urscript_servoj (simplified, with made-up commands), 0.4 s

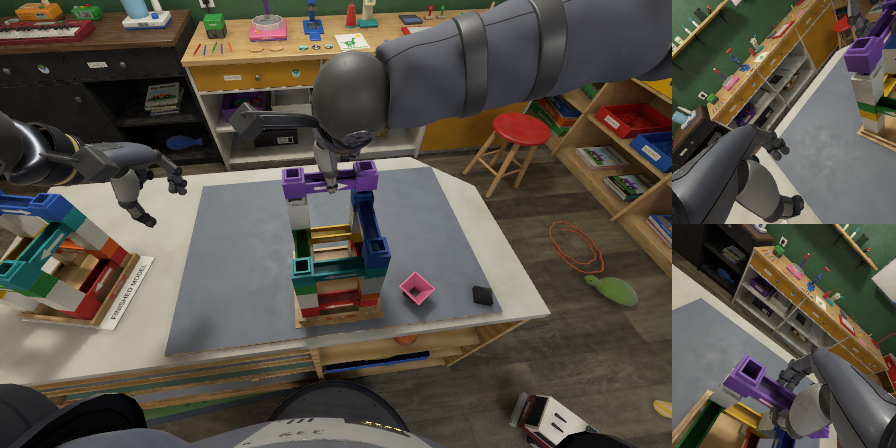R joints 120 15 -105 115 75 -72 93, 463 39 287, 1 -1 -100, 98 19 1, 22, tips 14 27 124, 23 64 125, 6 65 125, -10 43 56, -22 42 51. L joints 116 91 -102 138 78 -70 40, 404 308 271, 0 0 -100, -98 18 0, 56, tips 15 -11 125, 24 -83 126, 6 -82 125, -10 -40 66, -22 -39 59. Torso joints 627. Base. Head 4 53. Camera 125 5 610, 60 4 -80, 7 -100 0
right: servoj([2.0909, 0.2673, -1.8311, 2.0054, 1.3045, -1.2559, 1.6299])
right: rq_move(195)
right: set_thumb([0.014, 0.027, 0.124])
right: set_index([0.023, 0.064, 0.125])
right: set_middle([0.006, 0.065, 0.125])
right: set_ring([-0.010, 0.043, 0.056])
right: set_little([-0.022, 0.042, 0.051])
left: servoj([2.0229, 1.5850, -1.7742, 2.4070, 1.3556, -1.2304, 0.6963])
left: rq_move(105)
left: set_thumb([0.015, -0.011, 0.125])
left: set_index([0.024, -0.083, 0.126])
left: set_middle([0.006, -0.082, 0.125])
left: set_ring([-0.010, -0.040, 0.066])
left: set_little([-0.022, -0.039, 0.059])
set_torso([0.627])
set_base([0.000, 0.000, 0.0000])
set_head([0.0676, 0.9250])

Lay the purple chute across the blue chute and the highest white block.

right: servoj([2.0808, 0.2710, -1.8427, 2.0136, 1.2855, -1.2444, 1.6424])
right: rq_move(235)
right: set_thumb([0.017, 0.051, 0.116])
right: set_index([0.022, 0.052, 0.121])
right: set_middle([0.006, 0.055, 0.121])
right: set_ring([-0.010, 0.042, 0.056])
right: set_little([-0.021, 0.041, 0.051])
left: servoj([2.0221, 1.5796, -1.7741, 2.4080, 1.3525, -1.2310, 0.7008])
left: rq_move(104)
left: set_index([0.023, -0.082, 0.126])
left: set_ring([-0.010, -0.040, 0.065])
left: set_little([-0.021, -0.039, 0.059])
set_base([0.000, 0.000, 0.0003])
set_head([0.0648, 0.9247])
